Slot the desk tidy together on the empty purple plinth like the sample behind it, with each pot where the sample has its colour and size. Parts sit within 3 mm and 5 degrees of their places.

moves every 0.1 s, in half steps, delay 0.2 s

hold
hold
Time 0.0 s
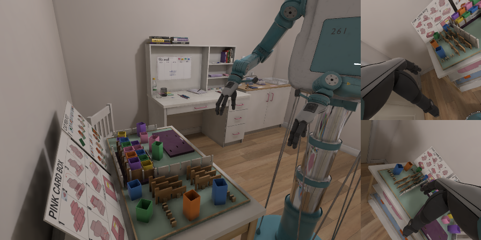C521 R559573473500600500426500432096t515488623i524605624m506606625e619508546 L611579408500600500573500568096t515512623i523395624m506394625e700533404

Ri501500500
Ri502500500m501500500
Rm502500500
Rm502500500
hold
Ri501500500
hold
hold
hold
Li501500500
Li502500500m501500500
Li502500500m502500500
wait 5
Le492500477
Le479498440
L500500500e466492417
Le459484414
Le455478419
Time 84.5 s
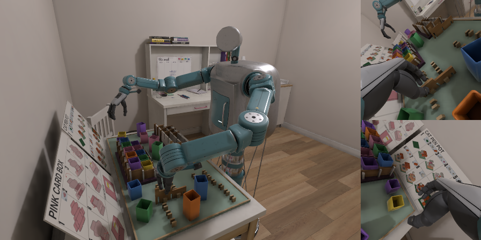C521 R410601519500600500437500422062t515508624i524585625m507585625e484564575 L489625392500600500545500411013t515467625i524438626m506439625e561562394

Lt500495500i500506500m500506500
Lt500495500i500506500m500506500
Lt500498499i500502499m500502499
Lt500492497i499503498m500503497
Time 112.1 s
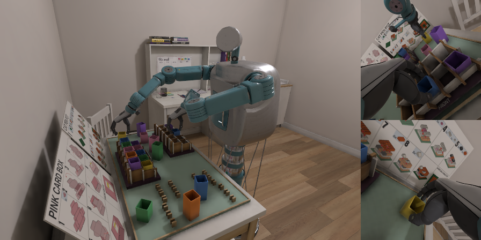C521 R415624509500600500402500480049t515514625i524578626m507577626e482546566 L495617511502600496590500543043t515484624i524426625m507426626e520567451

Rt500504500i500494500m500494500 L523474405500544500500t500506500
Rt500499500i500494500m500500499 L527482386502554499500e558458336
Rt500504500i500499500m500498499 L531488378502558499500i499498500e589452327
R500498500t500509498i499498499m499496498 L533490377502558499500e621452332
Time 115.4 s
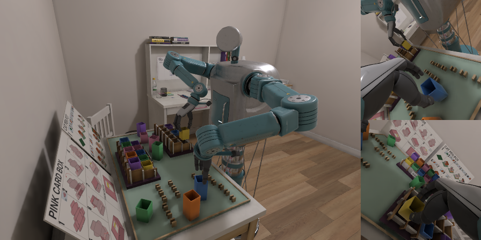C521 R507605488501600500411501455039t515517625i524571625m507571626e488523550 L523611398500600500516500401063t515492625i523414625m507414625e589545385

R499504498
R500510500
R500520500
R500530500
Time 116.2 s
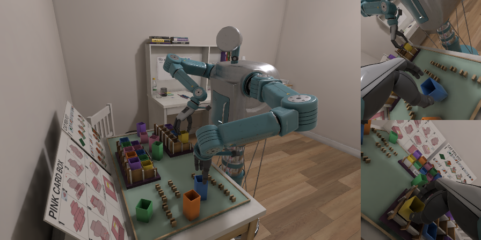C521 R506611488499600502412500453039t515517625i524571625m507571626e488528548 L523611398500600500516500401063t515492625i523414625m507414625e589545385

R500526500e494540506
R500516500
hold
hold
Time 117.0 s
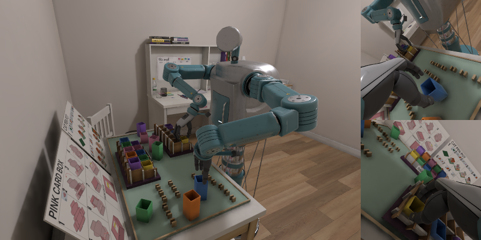C521 R506619488499600502412500453039t515517625i524571625m507571626e486539549 L523611398500600500516500401063t515492625i523414625m507414625e589545385

Ri500501500m500501500 L502528499t500495500i500505500m500505500
Rt500499500i500502500m500502500 L500524500t500496500i500505500m500505500
R500492500t500499500i500503500m500503500 L500516500t500496500i500505500m500505500
R500476500t500498500i500503500m500503500 Lt500496500i500505500m500505500
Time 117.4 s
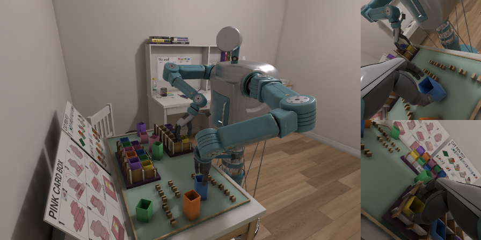C521 R507619488499600502412500453042t515515625i524572625m507571626e486539549 L523615398500600500515500401053t515488625i523419625m507419626e589546385

R481466508500496500500t500493500i500509500m500510500 Lt500496500i500505500m500506500
R452466525500488500500t500492499i500511500m500512499 L500500500t500496500i500505500m500506500
R420472542500478500500t500495500 Lt500496500i500505500m500506500
R397480555500472500500t500499500e484462627 Lt500498500i500501500m500501500
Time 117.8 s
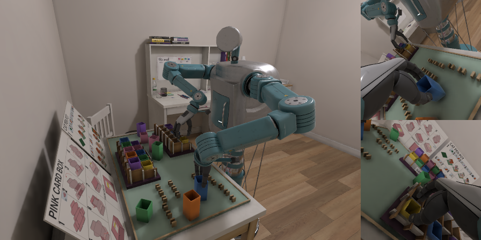C521 R505615488499600502412500453050t515512625i524577626m507577626e485536551 L523617398500600500516500401043t515483625i523425625m507425626e588546385

R386488560499470498500m499501500e494468634 Lt500494499i500502500m500502499
R383492559499470498500e505474622 Lt500491498i500503499m499503498
R381496560499470498500e512482600 L500490500
R383498559500468500500e515488586 L500470500t500491499i500505499m500506499
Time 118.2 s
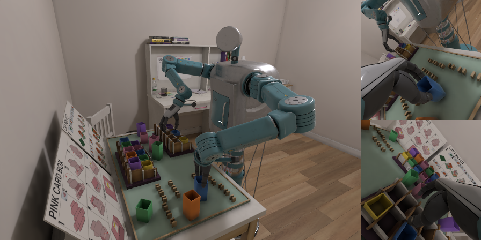C521 R485610498499600502422500437063t515508625i524585625m507586625e482529575 L523617398500600500516500401041t515483625i524427626m507427626e588546385

R389500557500470500500e512510569 L499446503
R399498554499472498500e510510547 L497428509498496501500
R406500551499474498500e507504529 L493424522500492500500
R407498545498476501500e502524521 L480442549500480500500
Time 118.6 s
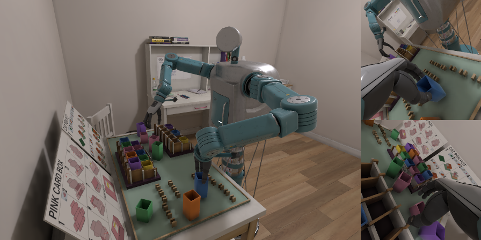C521 R461610511500600501438501422063t515508625i524585625m506586625e485527594 L523611398500600500516500401039t515482624i524428625m507428626e590545385

R410496541499476503500e500558524 L467462580500466500500
R426500540500478500500e498566518 L458476603500458500500
R445500532500482500500 L456480614503454501500
R466500518 L453486621503450501500e476490500
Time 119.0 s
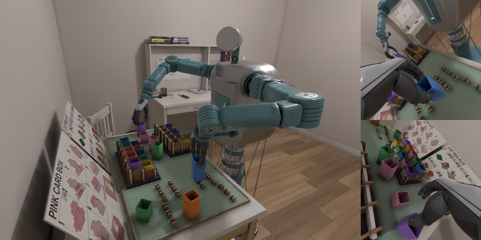C521 R441609521500600500452500412063t515508625i524585625m506586625e486534600 L519598408500600499530499404039t515483624i524428625m507428626e593542385

R486500504501496502500 L452486622501448502500e453484502
L454488622501450502500e440482504
L453490621501452502500
L454490618501452502500t502490499
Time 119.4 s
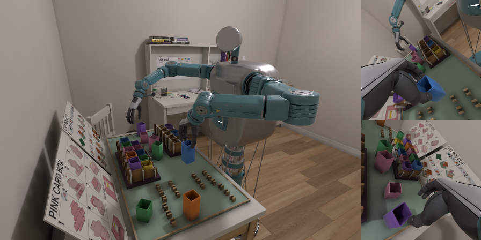C521 R433609525500600500459500409063t515508625i524585625m506586625e485540600 L509595432500600499561499421039t515483624i524428625m507428626e587540385

L454492618501450502500
L452492619501450502500
L452490622501450502500
L453490623503448501500e357484596
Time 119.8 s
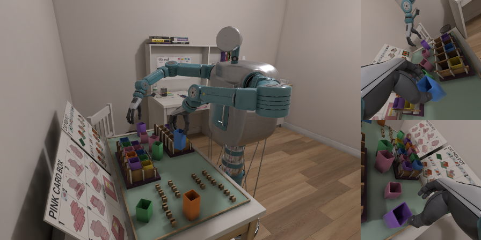C521 R433609525500600500459500409063t515508625i524585625m506586625e485540600 L500593457501600499584499446039t516482625i524428625m507428626e567537389

L453490623503448501500e364484617
L452492622501448502500e378488635
L453492623501448502500e396492647
L453492623501450502500e416498658
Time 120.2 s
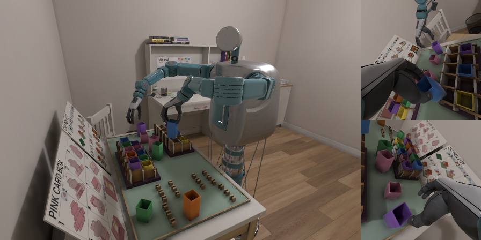C521 R433609525500600500459500409063t515508625i524585625m506586625e485540600 L490591482501600500598499480039t516482625i524428625m507428626e537533408

L453496623501450502500e436504663
L454500622501450502500e455530663
L457504616501454502500e474538659
L467514594500462500500t499491498e494528634
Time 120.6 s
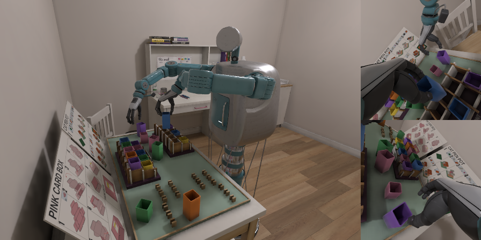C521 R433609525500600500459500409063t515508625i524585625m506586625e485540600 L480590508500600500599500517039t516482625i524428625m507428626e519533440

L478524561498476501500
L488524529501488502500
L496516508501496502500
hold
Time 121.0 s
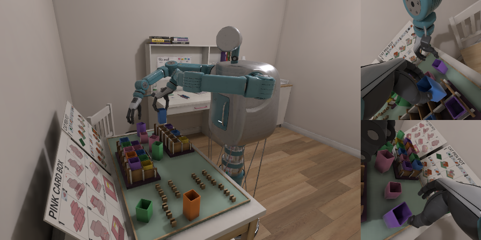C521 R433609525500600500459500409063t515508625i524585625m506586625e485540600 L473592528500600499590500543039t516483624i524428625m507428626e516539468

hold
hold
L496500498498500501500
L494502499497502502500
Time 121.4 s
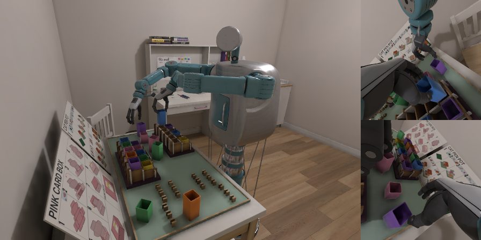C521 R433609525500600500459500409063t515508625i524585625m506586625e485540600 L472594529500600500589500545039t515483624i524428625m507428626e516540470

L496502501t501490499i499504499
L498504501
L500512500
L500522500e499522503
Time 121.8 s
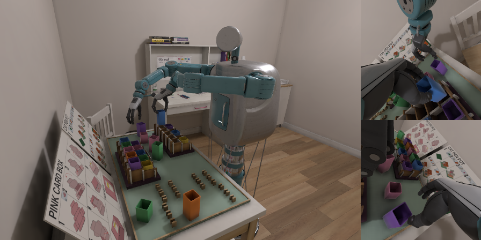C521 R433609525500600500459500409063t515508625i524585625m506586625e485540600 L471594529499600498590502544039t515483624i524428625m507428626e516540471

L500532500e499538503
L500538500e501548502
L499540498e503548501
L499542498e504540502
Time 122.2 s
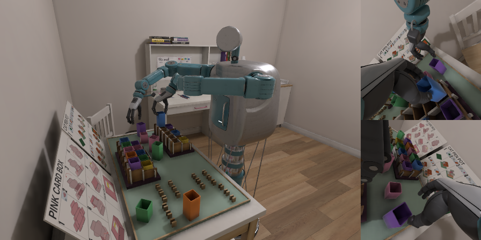C521 R433609525500600500459500409063t515508625i524585625m506586625e485540600 L471599529499600498590502544039t516482624i524428625m507428626e516545471

L500542500e505538504
L501540502e507540503
L501536502e506534506
L500528500
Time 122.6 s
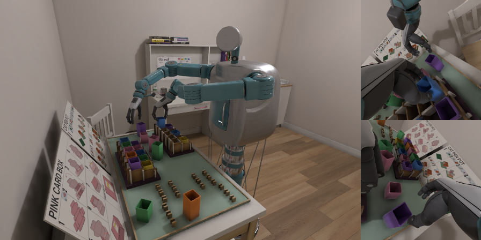C521 R433609525500600500459500409063t515508625i524585625m506586625e485540600 L471607529499600498590502544039t516482624i524428625m507428626e517554471

L500516500
hold
hold
L500502500499500498500t500493500i500503500m500504499
